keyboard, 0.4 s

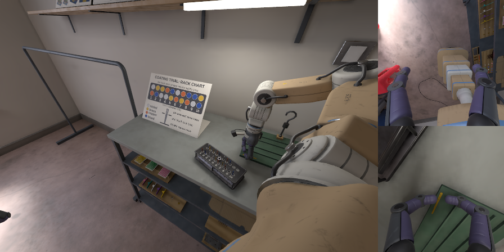R 264 495 451, -1 100 0, 9 0 100, 14, tips 0 -16 130, 0 15 131. L -392 276 51, 0 100 0, 71 0 71, 126, tips 0 75 146, 0 -74 147. Base. Head -45 36. Camera 1335, 0 59 81, 100 0 0

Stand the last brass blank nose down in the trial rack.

R> f8
